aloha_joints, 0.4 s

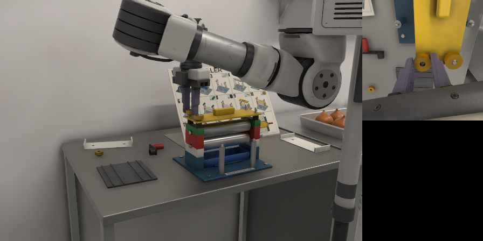R joints -38 107 80 130 -109 -87 -151, 546 -175 177, 0 0 -100, -85 53 0, 27. Torso joints 687. Base. Camera 266 776 400, 30 -92 -25, -95 -31 0
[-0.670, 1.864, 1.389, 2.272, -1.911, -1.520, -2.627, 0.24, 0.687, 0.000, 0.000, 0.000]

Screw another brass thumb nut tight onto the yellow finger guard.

[-0.648, 1.755, 1.345, 2.276, -1.854, -1.623, -1.823, 0.00, 0.687, 0.000, 0.000, 0.000]
